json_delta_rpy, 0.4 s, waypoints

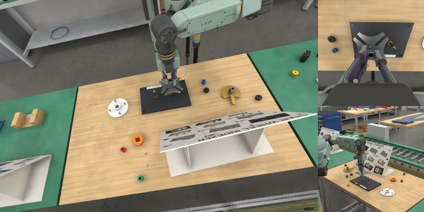R 574 -111 132, 0 0 -100, 1 -100 0, 18. Base. Camera 1009 -139 674, -50 -6 -86, 13 98 -14

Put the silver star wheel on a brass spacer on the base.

{"arm": {"position": {"x": -2.0, "y": 2.1, "z": -12.6}, "rotation": {"roll": 0.0, "pitch": -0.1, "yaw": 0.0}, "grip": 0.02}}
